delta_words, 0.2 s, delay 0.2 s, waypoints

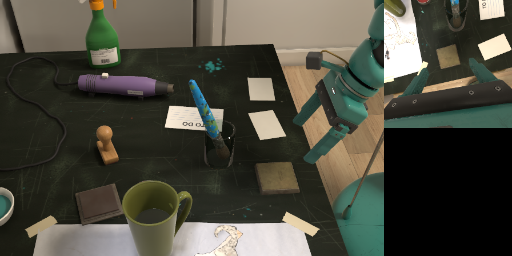R 213 599 625, -48 88 -4, -2 4 100, 94. Camera 1457, 0 68 73, 100 0 0

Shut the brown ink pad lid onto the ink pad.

R left 8 down 32 near 4 tipaway 2 ccw 3 tipleft 1
